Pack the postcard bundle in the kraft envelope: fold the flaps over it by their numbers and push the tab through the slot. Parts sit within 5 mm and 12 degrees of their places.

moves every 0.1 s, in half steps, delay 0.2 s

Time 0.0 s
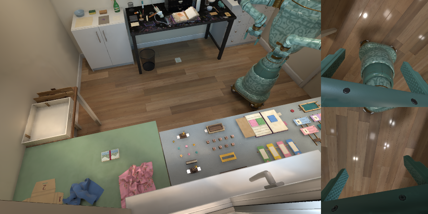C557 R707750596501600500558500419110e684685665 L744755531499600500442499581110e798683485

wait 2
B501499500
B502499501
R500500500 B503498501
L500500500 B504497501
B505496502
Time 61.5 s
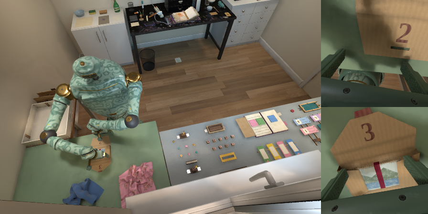C557 R377799331498599512402501482110e310737349 L378802377504599510400505494110e446729370

hold
L502504490
L506502479
L506494479
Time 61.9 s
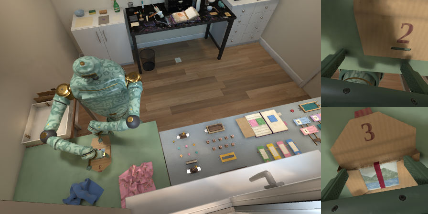C557 R377799331498599512402501482110e310737349 L378802377502599513400503494110e447730370

L504486489
L500488503497498497500
L498496510
L498508510
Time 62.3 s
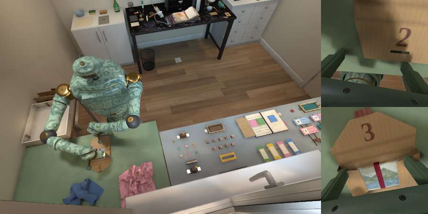C557 R377799331499599512402501482110e310737349 L379800375503599514400504495110e447728370

L500514503
L502510493
L503502485
L503496485
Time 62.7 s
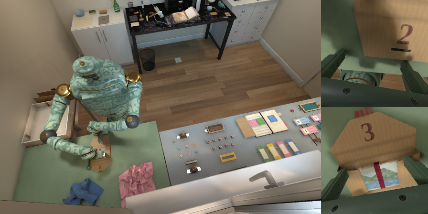C557 R377799331498599512402501482110e310737349 L379802376503599513400504494110e447729370

L503486492
L502474490
L502466487
L506462482
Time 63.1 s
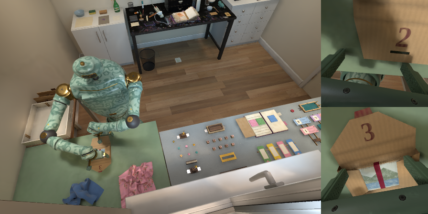C557 R377799331499599512402501482110e310737349 L379800375503599514400504495110e447727370

L506460476e509476498
L508458469496492498500
L509462464493486498500
L509468458492482497500
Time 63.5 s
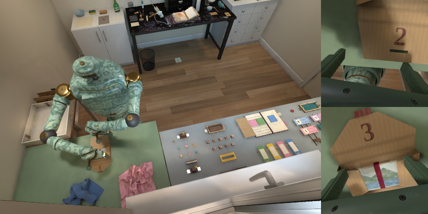C557 R377799331498599511402501482110e310737349 L379792372503599514400504495110e448722369

L509480458493478498500
L505512469493478498500
L503546485495482497500
L501566492496488498500
